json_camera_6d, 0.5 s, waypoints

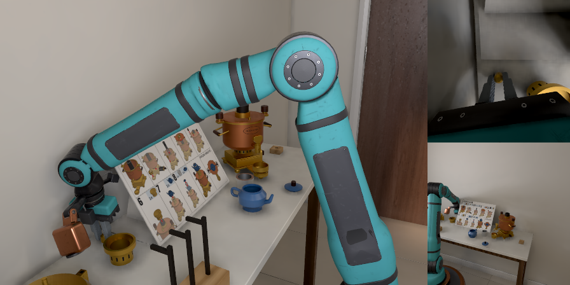R -295 248 963, 8 87 49, 97 5 -25, 18. Camera 564, -4 -94 -33
{"arm": {"position": [-0.295, 0.248, 0.963], "rotation": [0.240, -0.493, 0.836, 0.967, 0.047, -0.250], "gripper": 0.018}}

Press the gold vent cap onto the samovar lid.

{"arm": {"position": [-0.310, 0.222, 0.923], "rotation": [0.257, -0.483, 0.837, 0.963, 0.052, -0.266], "gripper": 0.010}}
